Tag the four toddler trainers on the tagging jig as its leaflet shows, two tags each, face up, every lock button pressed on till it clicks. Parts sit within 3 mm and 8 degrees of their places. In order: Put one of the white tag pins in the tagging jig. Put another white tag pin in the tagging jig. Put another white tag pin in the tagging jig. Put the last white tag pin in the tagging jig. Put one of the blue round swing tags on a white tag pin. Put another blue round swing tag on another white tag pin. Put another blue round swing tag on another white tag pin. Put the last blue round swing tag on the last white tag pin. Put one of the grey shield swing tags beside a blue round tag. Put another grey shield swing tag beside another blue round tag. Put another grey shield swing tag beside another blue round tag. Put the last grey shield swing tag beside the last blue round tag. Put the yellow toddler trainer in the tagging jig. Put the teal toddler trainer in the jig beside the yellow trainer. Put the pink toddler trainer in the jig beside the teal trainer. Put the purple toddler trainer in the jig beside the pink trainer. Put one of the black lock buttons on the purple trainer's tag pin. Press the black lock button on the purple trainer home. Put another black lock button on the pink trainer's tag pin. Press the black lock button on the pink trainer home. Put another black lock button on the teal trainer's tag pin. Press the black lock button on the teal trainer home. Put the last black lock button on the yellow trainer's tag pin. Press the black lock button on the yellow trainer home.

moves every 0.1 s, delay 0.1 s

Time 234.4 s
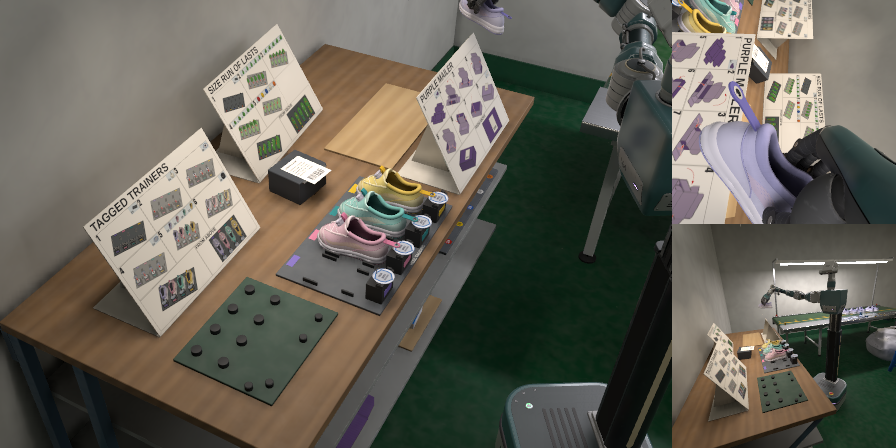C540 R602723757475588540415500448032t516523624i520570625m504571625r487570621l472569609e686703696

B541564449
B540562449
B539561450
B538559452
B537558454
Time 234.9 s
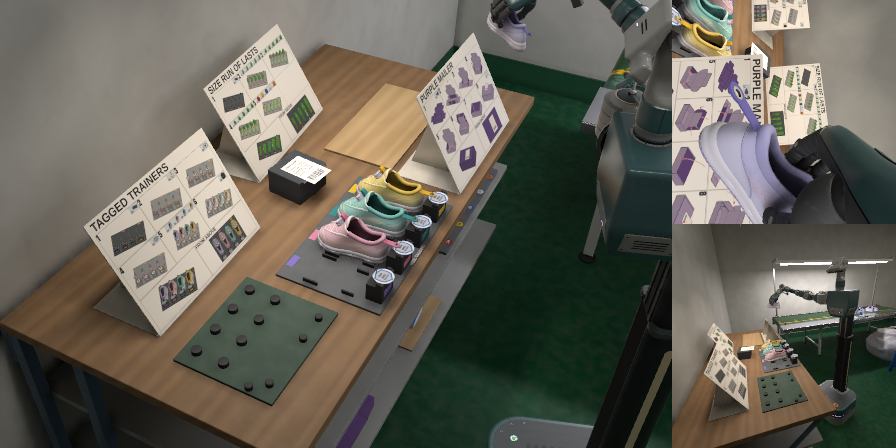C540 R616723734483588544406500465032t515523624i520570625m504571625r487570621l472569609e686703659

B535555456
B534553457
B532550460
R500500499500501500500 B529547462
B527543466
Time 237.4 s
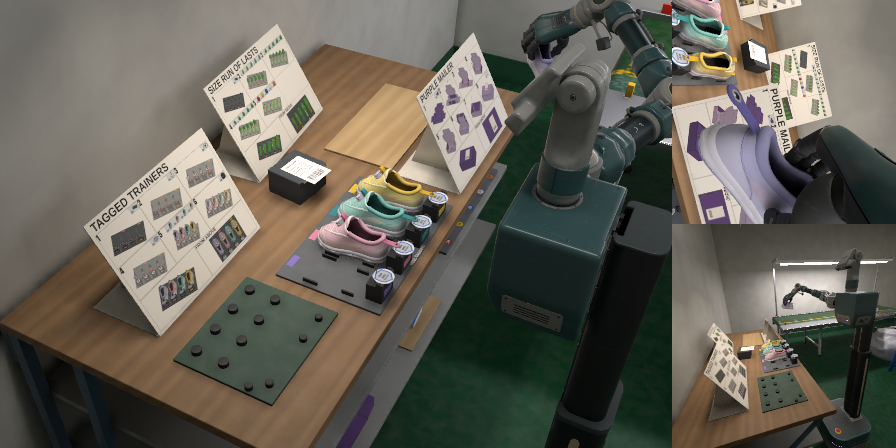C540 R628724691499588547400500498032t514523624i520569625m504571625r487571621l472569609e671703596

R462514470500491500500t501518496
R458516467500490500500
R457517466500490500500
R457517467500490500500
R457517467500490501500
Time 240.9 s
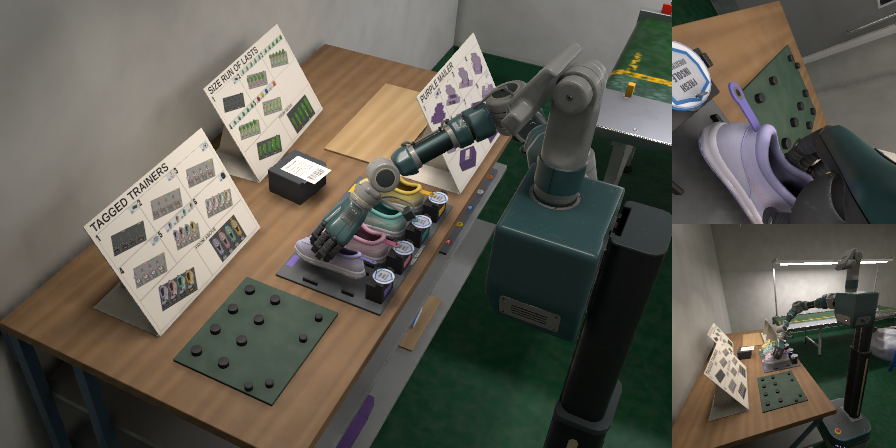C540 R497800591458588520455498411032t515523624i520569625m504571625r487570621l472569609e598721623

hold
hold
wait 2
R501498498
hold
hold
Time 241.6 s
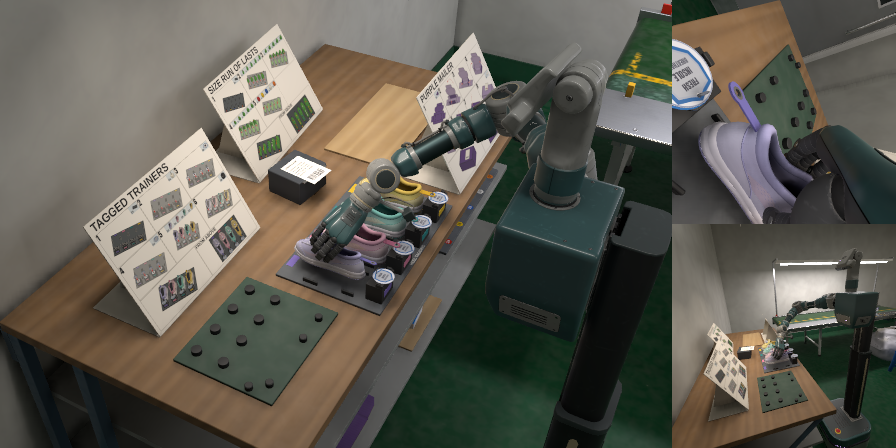C540 R497800591457588520455498411032t515523624i520569625m504571625r487570621l472569609e598721623

hold
R503503497501499500500
R506507497501498501500
R506508496
R504506497
R502504497
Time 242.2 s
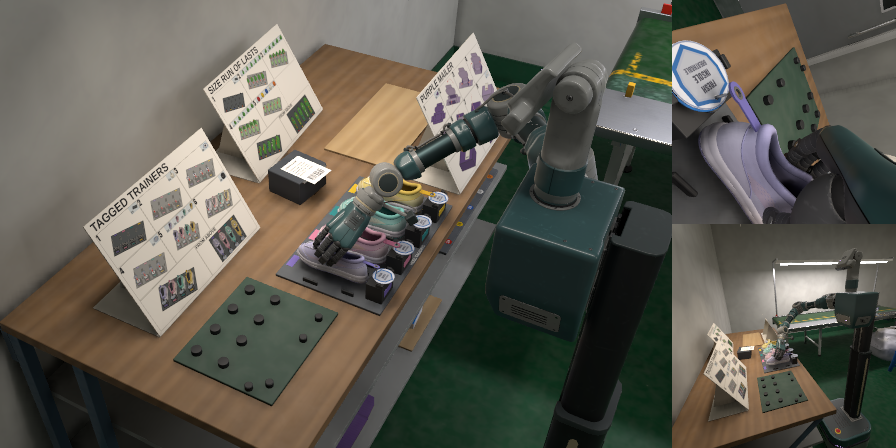C540 R499802591456588520456499410032t515523624i520569625m504571625r487570621l472569609e599722623

hold
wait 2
Rt499517496
R500499499
R500501499
R500503498
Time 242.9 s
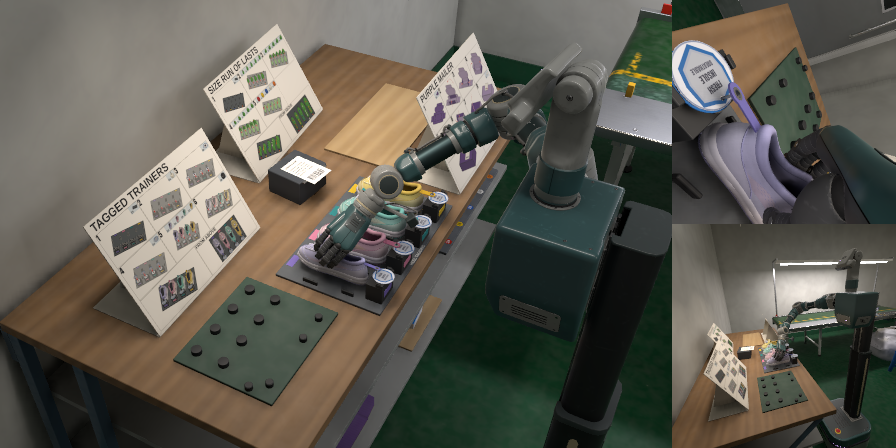C540 R499803591456588520456499410032t515523624i520569625m504571625r487570621l472569609e599723622

R500504498
R500504497
R500505497501499500500
R500505497
hold
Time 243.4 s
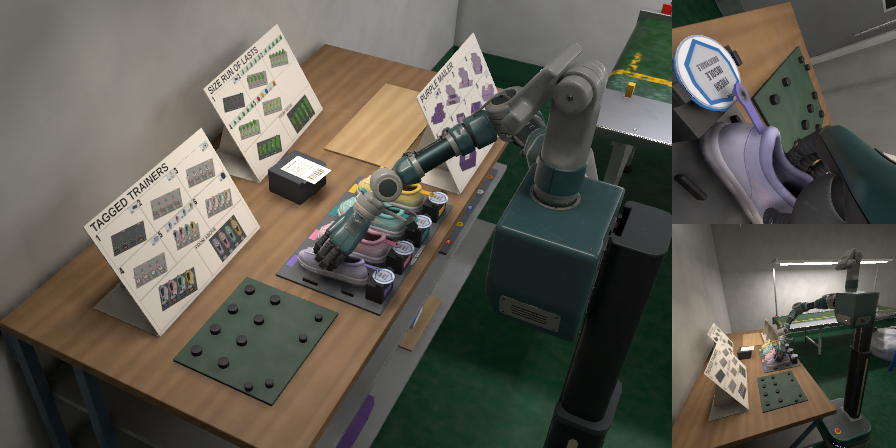C540 R499806590456588520457499410032t515523624i520569625m504571625r487570621l472569609e598724622

hold
hold
R501496499
R501492499
R500489498
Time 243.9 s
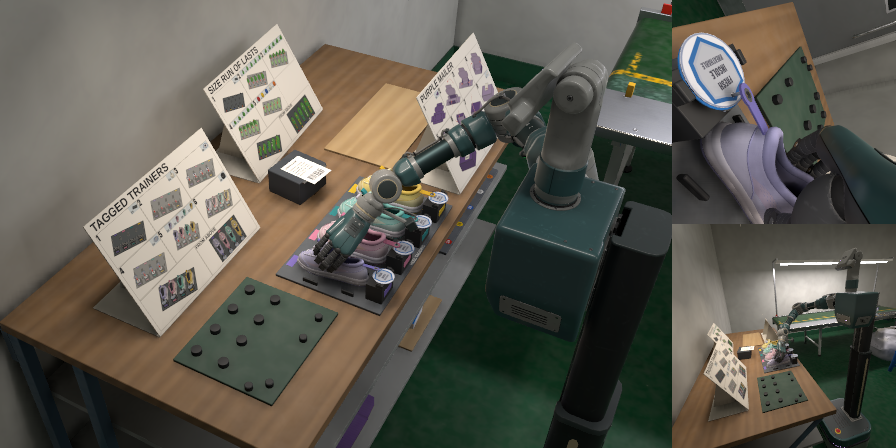C540 R499806590456588520457499410032t514523624i520569625m504571625r487571621l472569609e598724622

R500489498
R500492498t502517496
hold
hold
hold
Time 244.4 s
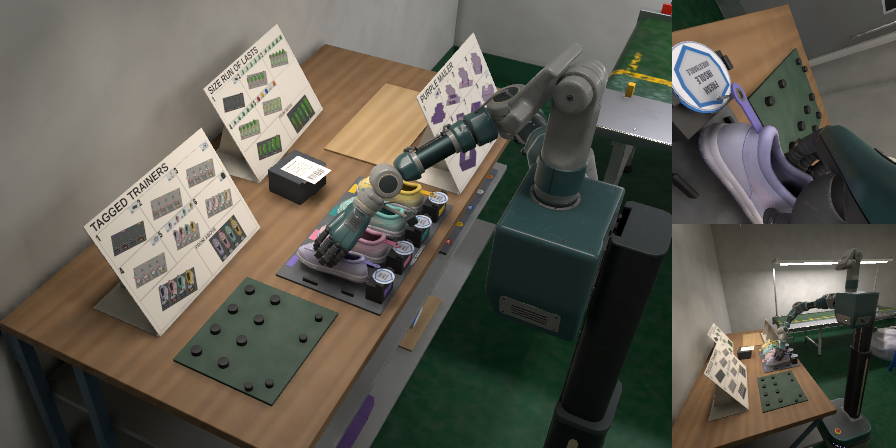C540 R499802590456588520457499410032t515523624i520569625m504571625r487570621l472569609e599723622

R501502497
R501505497
R501505497
R501504498
R501504498
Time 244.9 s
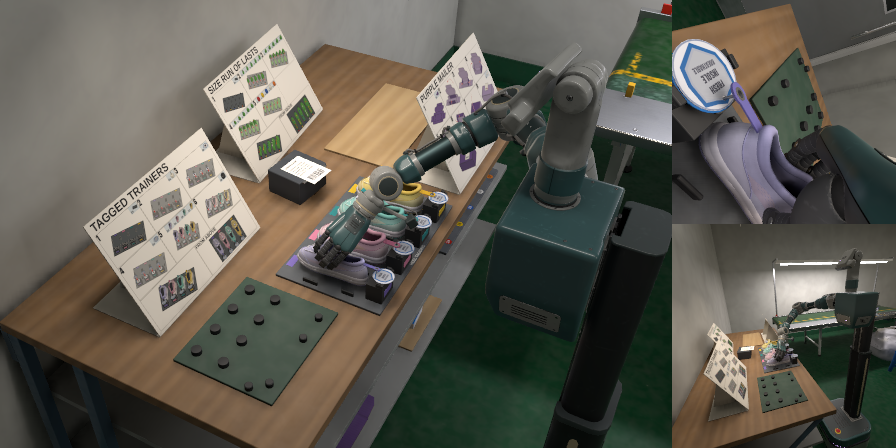C540 R499804590456588520457499410032t515523624i520569625m504571625r487570621l472569609e599724622

R501504498
R500504498
R500504498500501500500
hold
hold
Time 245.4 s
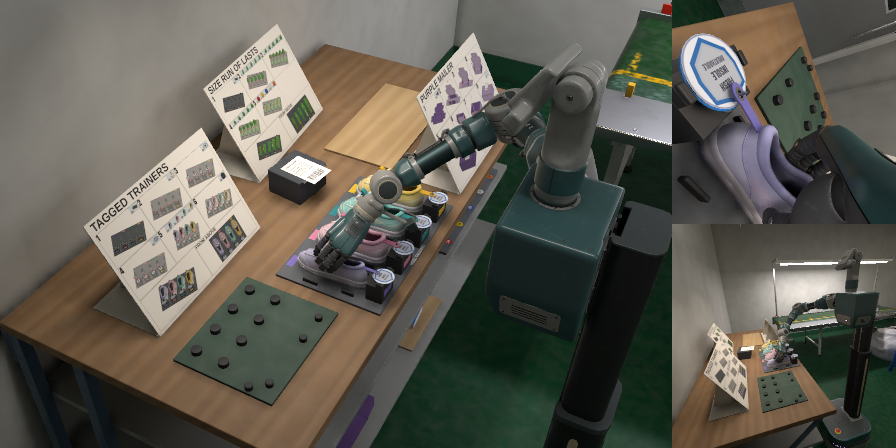C540 R499807590456588520457499410032t515523624i520569625m504571625r487570621l472569609e598725622

R501500499
hold
hold
hold
Rt500510498i500494499m500498499r500499500
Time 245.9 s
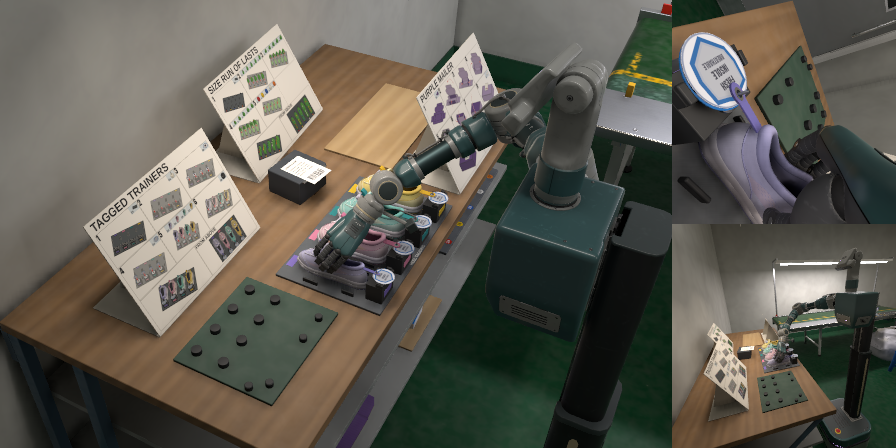C540 R499807590456588520456499410032t515523624i520569625m504571625r487570621l472569609e598725622

Rt500501500i500499500m500499500r500499500
Rt500499500i500501500m500501500r500501500l500501500
Rt500499500i500501500m500502500r500502500l500502500
Rt500499500i500502500m500502500r500502500l500503500
Rt500498500i500502500m500502500r500502500l500504500
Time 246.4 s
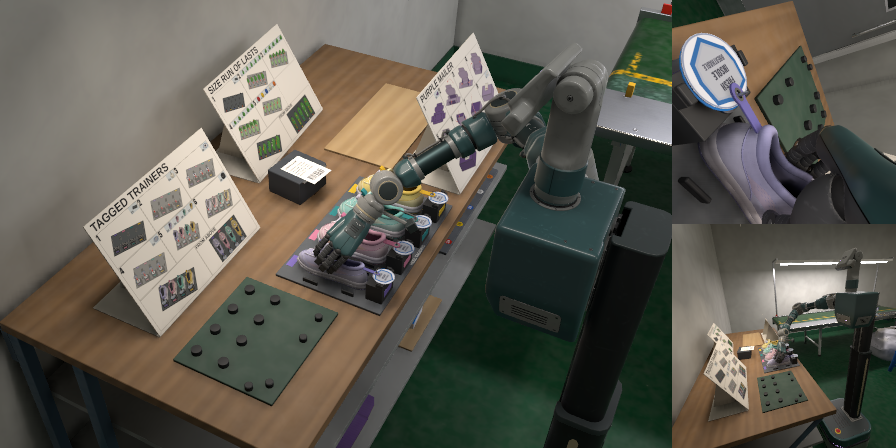C540 R499807590456588520456499410037t515521624i521572625m504573625r487572621l472570609e598725622

Rt500492500i500508500m500508500r500508500l500512500
R500500498t501485500i500515500m500515500r501514500l500517500
Rt501482500i500517500m500517500r501518500l500518498
Rt500488500m500510500
Rt500495500r500505500
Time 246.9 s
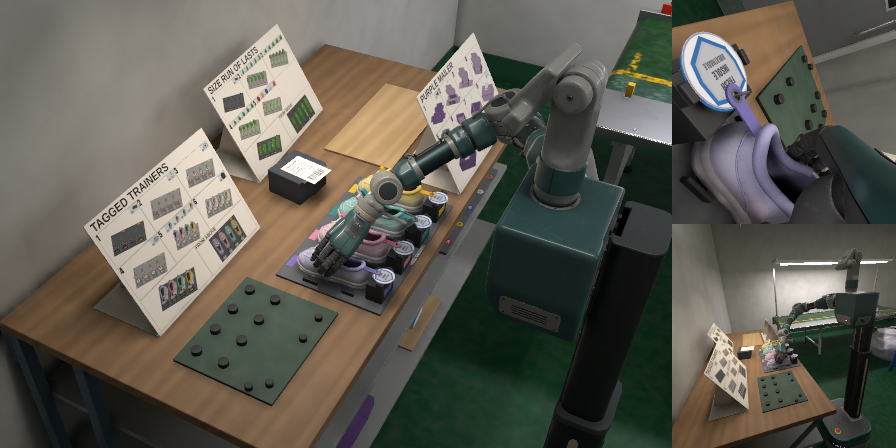C540 R499807590457588520456499410066t515507624i521586626m504588626r488587622l472588609e598725622

hold
Rt500501500
hold
hold
hold
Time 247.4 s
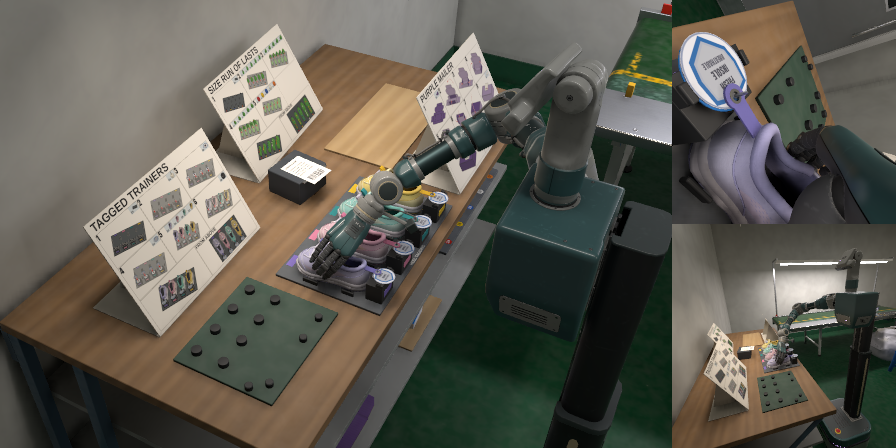C540 R499807590456588520456499410075t515502624i521592626m504592625r488592622l472593607e598725622

Rt500505500i500496500m500495500r500495500l500491502
Rt500510500i500490500m500490500r500490500
Rt500504500i500499500m500499500r500495500l500497501
Rt500502500i500502500r500498500l500501500
hold
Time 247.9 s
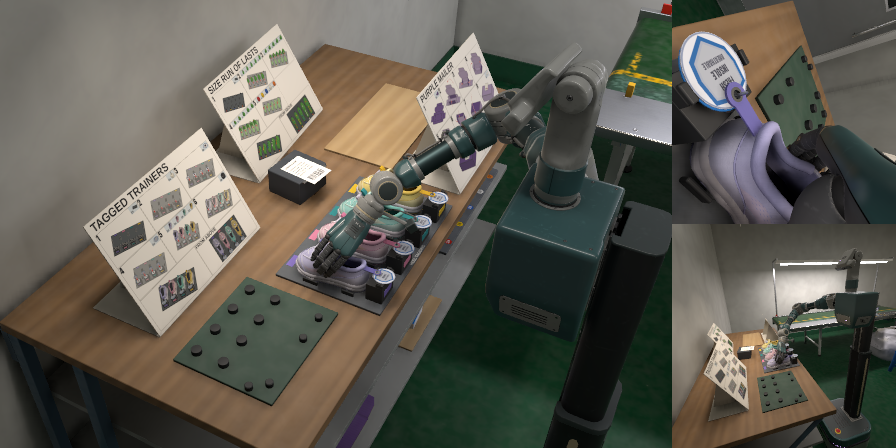C540 R499807590456588520456499410065t515506624i521585626m503587626r488586622l472585609e598725622

Rt500505500i500498500m501498500l501497500
hold
Rl500498500
hold
Ri500499500m500498500
Rl500499500
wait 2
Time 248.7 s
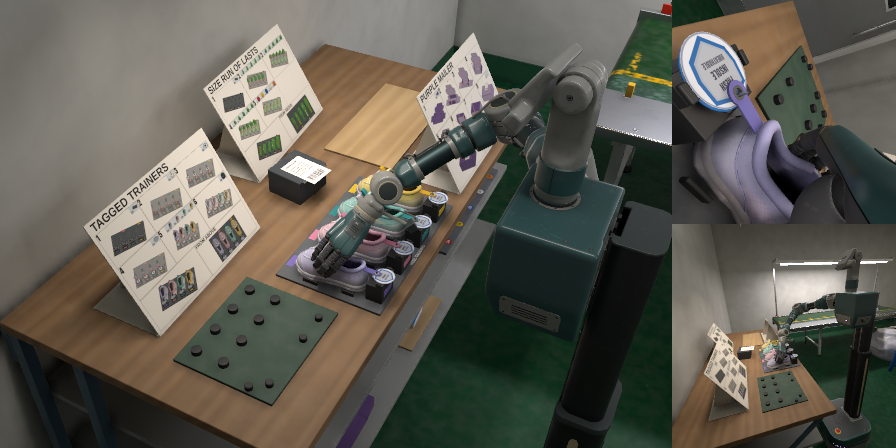C540 R499807590456588520456499410064t515508624i521586626m504587626r488586622l472583609e598725622

R499499497i500499500e497498500
R498499496
Rt500504500
Rm500498500
hold
hold
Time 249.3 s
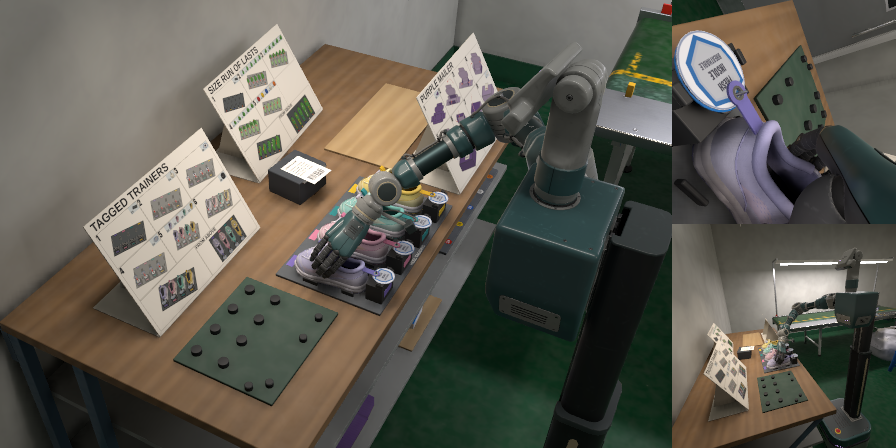C540 R499807589456588520456499410063t515508624i521585626m504587626r488586622l472583609e597724622

Ri500499500
Rt500502500m500499500
Rt500499500i500501500m500501500r500501500
Rl500501500
Rt500498500i500503500m500502500r500502500l500502500
Rt500497500i500503500m500503500r500503500l500503500
Rt500497500i500504500m500503500r500504500
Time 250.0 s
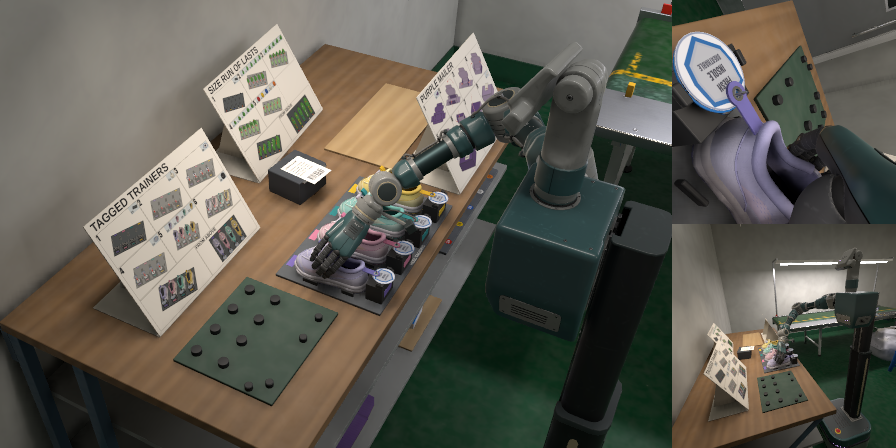C540 R499807589456588520456499410065t515507624i521586626m504588626r488587622l472584609e597724622

Rt500496500i500503500m500503500r500504500l500503500
Rl501503500
Ri500501500l501504499
Ri500501500l500504499
Rl500504499
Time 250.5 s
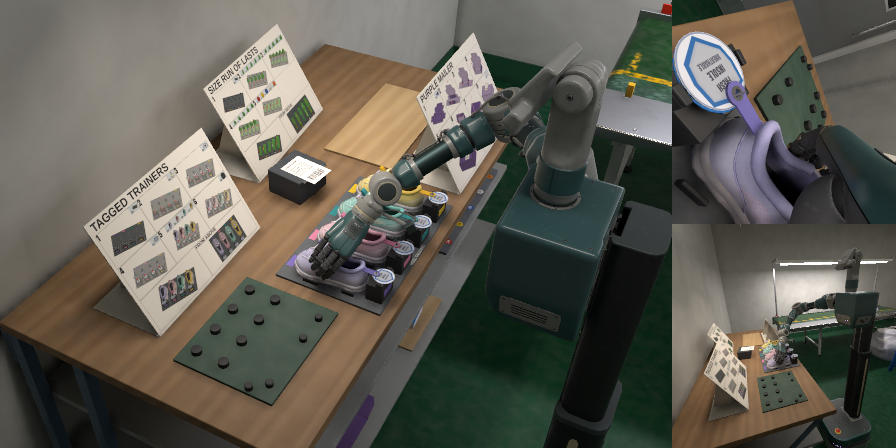C540 R499807589456588520456499410073t515503624i521590626m504592626r488592622l473590609e597724622

hold
hold
Rt500505500i500496500m500495500r500495500l500495501
Ri500490500m500490500r500490500l500495501
Rt500505500m500494500r500495500l499495501
Rt499500500i500496500m500500499r500495500l499500499
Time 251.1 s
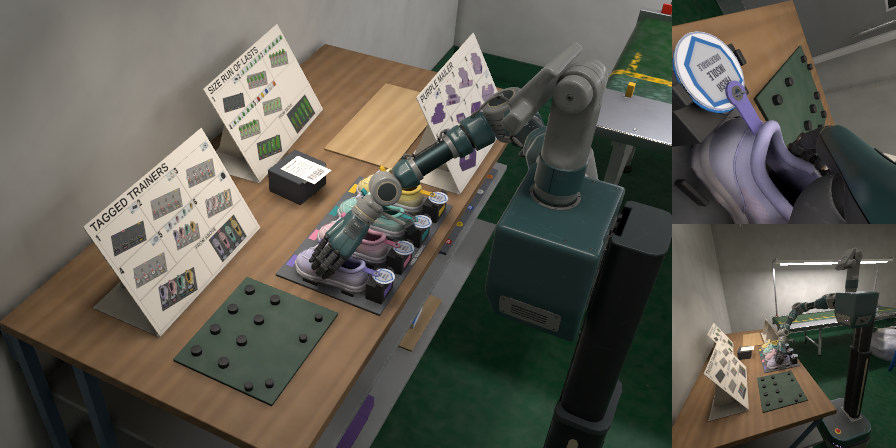C540 R499807589456588520456499410067t515505624i521587626m504587626r488587622l473586610e597724622

Rt500503500i500501499m500499499r500500499l499499499
Rt500505500l499499498
hold
Ri500498500m500498500r500499501
Rm500497500
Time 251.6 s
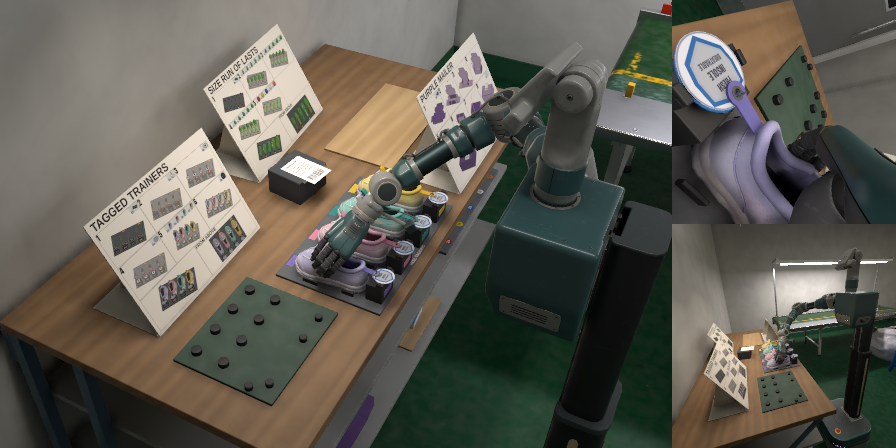C540 R499807589456588520456499410064t515506624i521585625m504586625r487585621l473581610e597724622

hold
Rr500499500
Rt500504500m500498500
hold
hold
R501499499
